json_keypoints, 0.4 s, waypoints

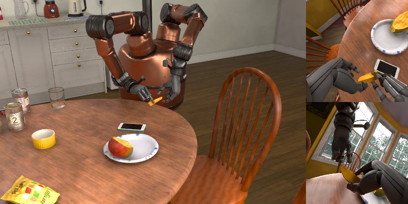R 277 -388 113, 71 5 -70, 61 -54 58, 13, tips 12 20 105, 13 55 106, 5 37 60, -8 34 54. L 315 -361 137, -72 -27 -64, -68 8 73, 19, tips 13 -18 105, 13 -61 105, 5 -37 62, -8 -34 55. Camera 1051 -1456 665, -54 75 -39, 82 58 -2
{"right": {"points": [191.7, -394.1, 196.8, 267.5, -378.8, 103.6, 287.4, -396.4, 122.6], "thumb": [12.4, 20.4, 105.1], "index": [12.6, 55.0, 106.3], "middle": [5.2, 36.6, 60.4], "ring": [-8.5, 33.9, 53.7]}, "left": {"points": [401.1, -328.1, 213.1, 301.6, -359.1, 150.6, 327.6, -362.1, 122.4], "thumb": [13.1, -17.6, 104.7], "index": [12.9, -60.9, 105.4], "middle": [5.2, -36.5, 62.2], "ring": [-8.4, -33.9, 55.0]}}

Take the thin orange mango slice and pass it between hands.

{"right": {"points": [191.7, -394.2, 196.8, 271.3, -382.2, 107.3, 283.5, -393.0, 118.9], "thumb": [12.7, 26.2, 104.3], "index": [13.2, 49.1, 105.7], "middle": [5.2, 36.5, 60.8], "ring": [-8.5, 33.9, 53.6]}, "left": {"points": [382.6, -332.4, 197.4, 285.5, -364.6, 132.3, 309.7, -368.1, 107.3], "thumb": [13.2, -19.6, 104.7], "index": [12.9, -58.3, 105.4], "middle": [5.2, -36.4, 63.1], "ring": [-8.4, -33.8, 56.0]}}
